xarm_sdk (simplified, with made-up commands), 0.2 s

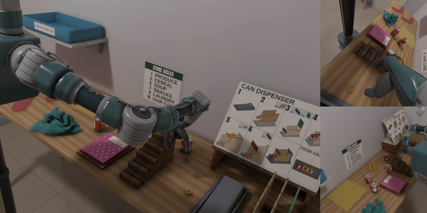R 496 -396 186, 0 -31 -95, -21 93 -30, 73, tips 15 5 124, 24 91 125, 6 95 125, -10 40 66, -21 39 60. Base. Camera -227 -974 861, 63 62 -47, 73 -68 10
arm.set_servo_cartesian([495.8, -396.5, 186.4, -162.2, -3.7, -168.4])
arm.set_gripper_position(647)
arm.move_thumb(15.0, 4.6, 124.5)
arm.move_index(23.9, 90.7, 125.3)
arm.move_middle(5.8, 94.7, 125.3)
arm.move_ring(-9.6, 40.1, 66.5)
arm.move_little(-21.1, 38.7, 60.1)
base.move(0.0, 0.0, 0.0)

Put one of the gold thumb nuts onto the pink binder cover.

arm.set_servo_cartesian([496.9, -426.5, 183.1, -168.4, -2.2, -183.9])
arm.set_gripper_position(473)
arm.move_thumb(14.9, 14.4, 124.4)
arm.move_index(23.9, 78.1, 125.3)
arm.move_middle(5.8, 82.7, 125.3)
arm.move_ring(-9.6, 40.3, 66.4)
arm.move_little(-20.9, 38.6, 60.0)
